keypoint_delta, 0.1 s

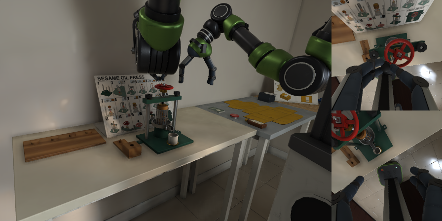R 127 113 747, 1 100 0, 98 -1 19, 102, tips 0 -60 145, 12 59 147, -12 59 147. L -17 123 827, -1 100 0, 92 1 38, 11, tips 0 14 144, 12 -14 146, -12 -15 146. Base. Camera 1242, 2 31 95, 100 -8 0

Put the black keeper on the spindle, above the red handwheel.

R500500500496500499505500501t500500500i500500500m500499500 L523505529490501497510501505t500492497i500507497m500508498 B500500500
